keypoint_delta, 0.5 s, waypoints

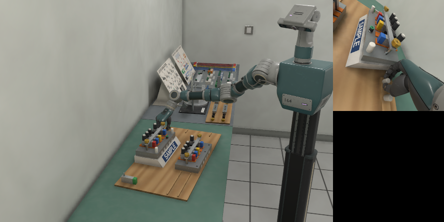R -21 916 1919, 1 100 1, -77 1 -63, 10, tips 15 33 124, 24 59 125, 6 59 125, -10 40 66, -21 39 60. Base. Camera 959, 0 38 93, 100 1 0

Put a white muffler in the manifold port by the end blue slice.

R500467500492500492508500506t502518494i498489497m499490496r500500495l501500495 B500500500
